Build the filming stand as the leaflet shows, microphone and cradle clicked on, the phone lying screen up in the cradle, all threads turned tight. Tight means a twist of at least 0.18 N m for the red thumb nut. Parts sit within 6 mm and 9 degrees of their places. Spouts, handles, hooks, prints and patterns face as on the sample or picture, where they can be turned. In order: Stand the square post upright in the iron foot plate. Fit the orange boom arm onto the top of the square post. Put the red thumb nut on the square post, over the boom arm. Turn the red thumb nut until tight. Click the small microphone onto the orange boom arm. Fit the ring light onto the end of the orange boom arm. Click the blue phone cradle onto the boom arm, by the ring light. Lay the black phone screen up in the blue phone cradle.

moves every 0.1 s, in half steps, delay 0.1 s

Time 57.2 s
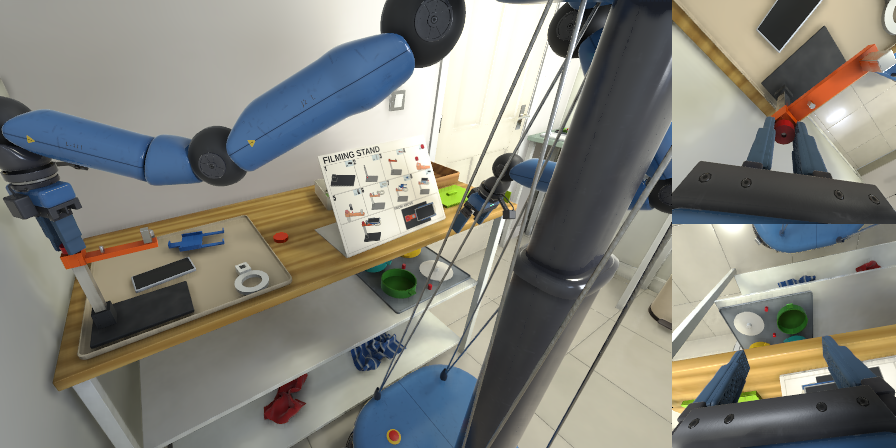C529 R602625465482594530414500449094e659559384 L372581374500600500590500456025e451538377

L501498498499600497500
L501498498499600497500
L503498499500600500500
L503498499498600499500
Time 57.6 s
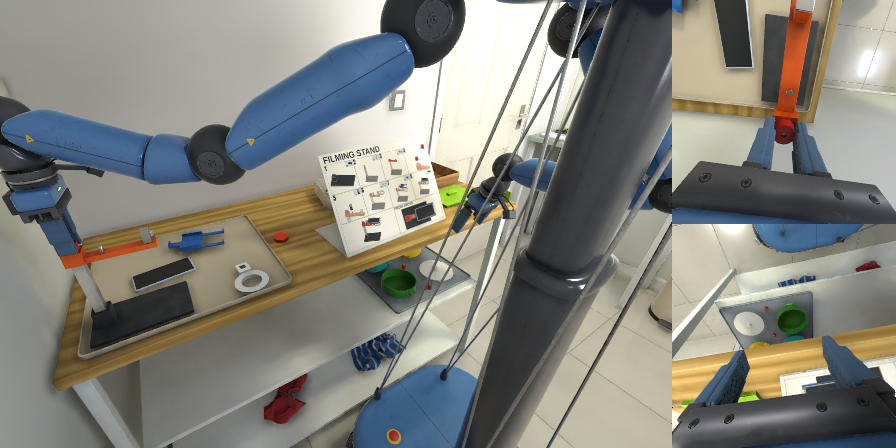C529 R602625465482594530414500449094e659559384 L372581374500600500526500404025e450538377

L502498501498600499500
L500498500498600499500
L500498500498600499500
L501498498498602499500
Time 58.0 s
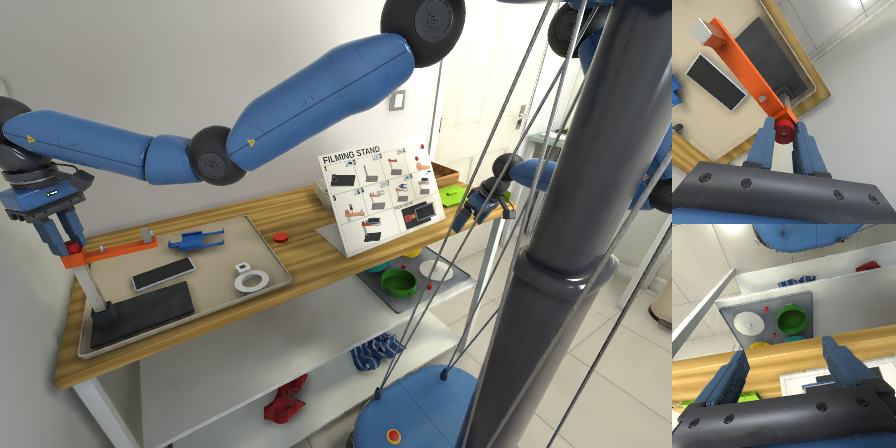C529 R602625465482594530414500449094e659559384 L372581374500600499462499408025e450538377

L503498499498602499500
L503498499498600499500
L500498500498600499500
L500498500498600499500
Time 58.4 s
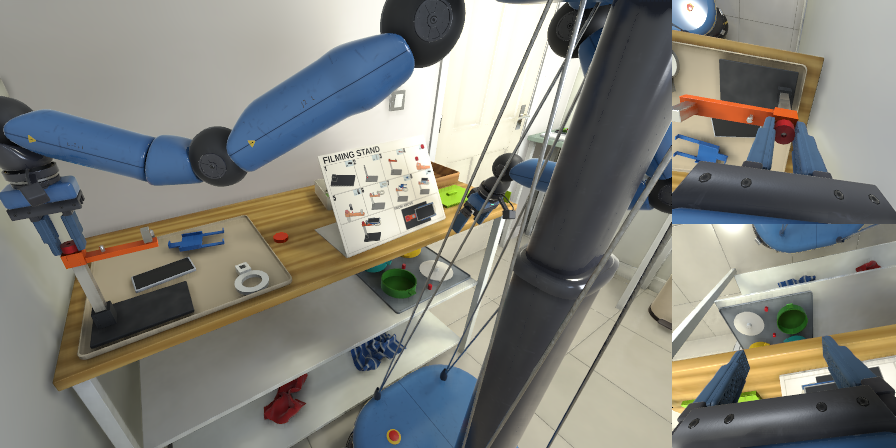C529 R602625465482594530414500449094e659559384 L372582374499600499405499469025e451538377

L500498500498596499500
L503498499498580499500
L503498499498560499500
L501498498498534499500
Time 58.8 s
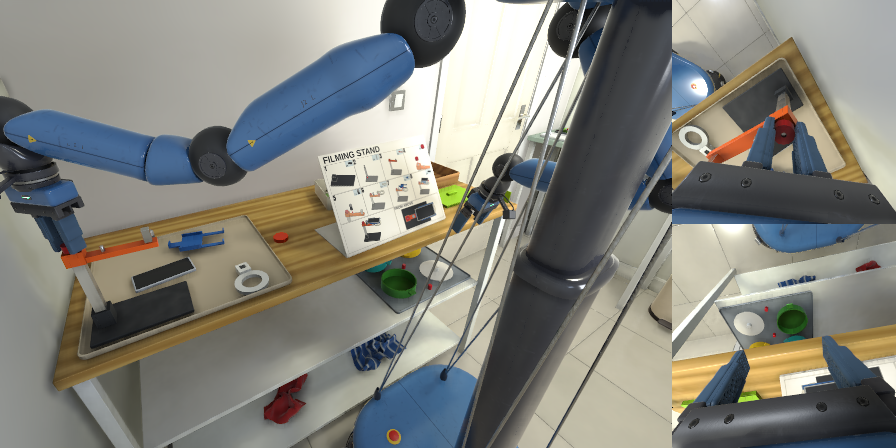C529 R602625465482594530414500449094e659559384 L372582374499600499406499533025e451539377

hold
hold
hold
hold
L503496499
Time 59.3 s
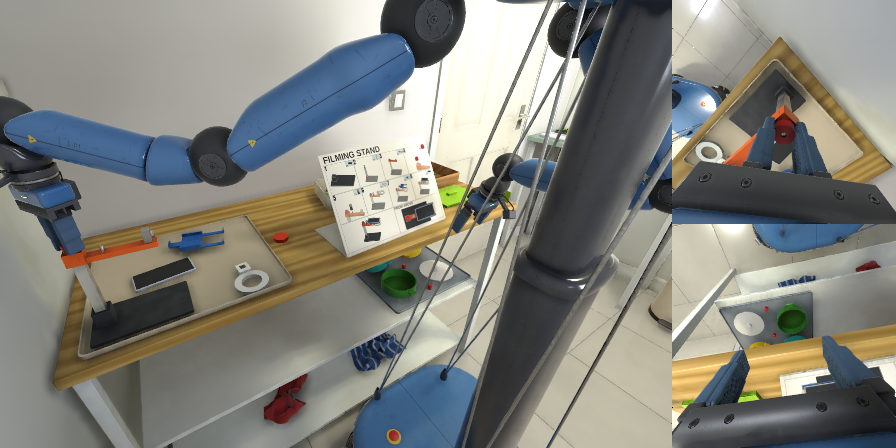C529 R602625465482594530414500449094e659559384 L372582374499600499409500542025e451538377

hold
hold
L501496498500500500510
L501496498500500500509
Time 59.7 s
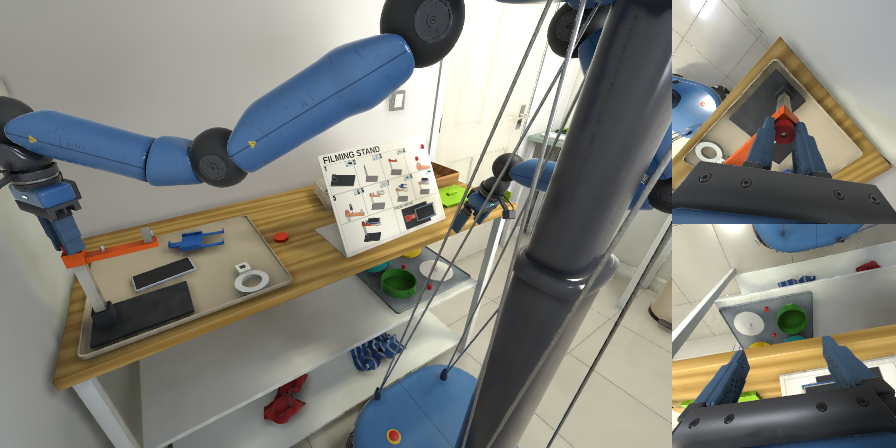C529 R602625465482594530414500449094e659559384 L372582374499600499409499542025e451539377

hold
hold
L502500501498496499500
L500500500498478499500
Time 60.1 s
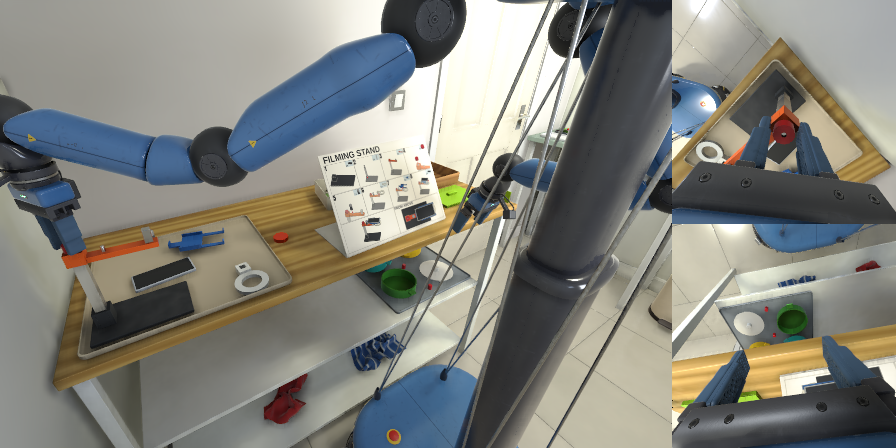C529 R602625465482594530414500449094e659559384 L372581373499600499409500541034e451538377

L500500500500454500500
L500500500502428501500
L502500501502410501500
L503498499500402500500
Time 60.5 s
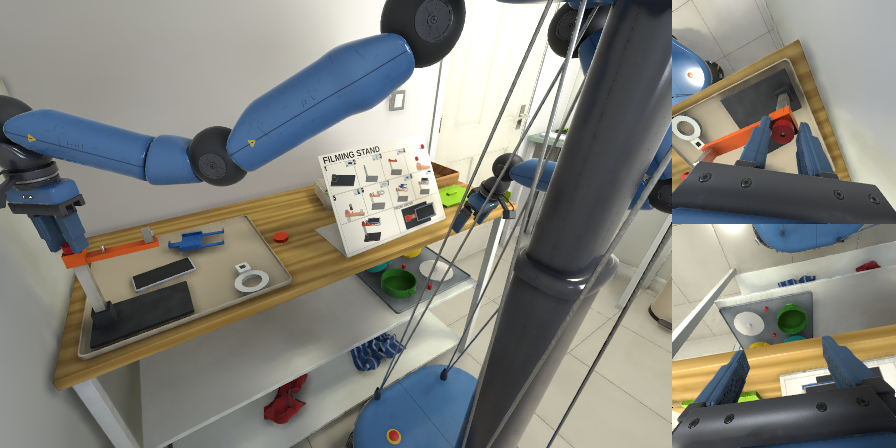C529 R602625465482594530414500449094e659559384 L372581373499600499400499492034e451538377

L500498500500400500500
L500500500500400500500
L500500500500400500500
L500500500500400500500
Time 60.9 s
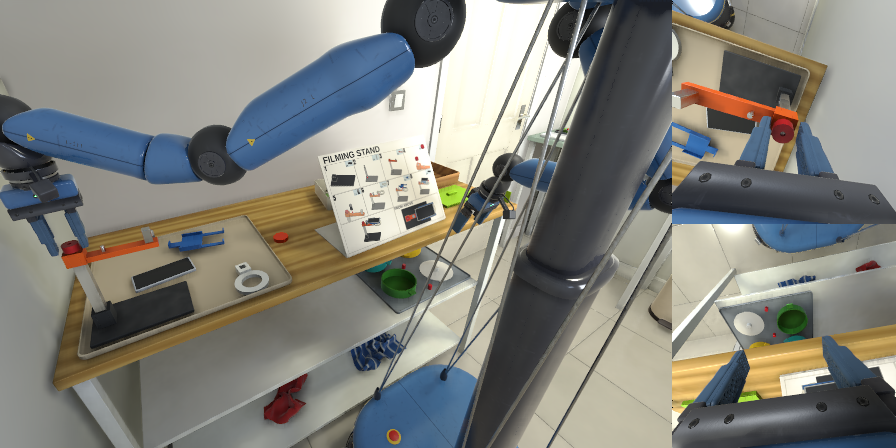C529 R602625465482594530414500449094e659559384 L372581373500600499427499432034e450538377

L500500500501400503500
L502500501501400503500
L502500501500400500500
L500498500500400500500
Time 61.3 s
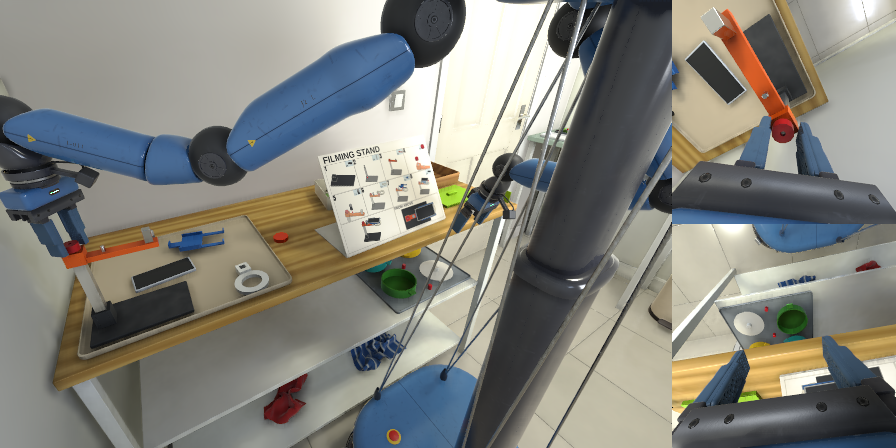C529 R602625465482594530414500449094e659559384 L372581374500600499493499400034e451538377

L500498500502400501500
L500500500502400501500
L500500500502400501500
L500498500500400500500
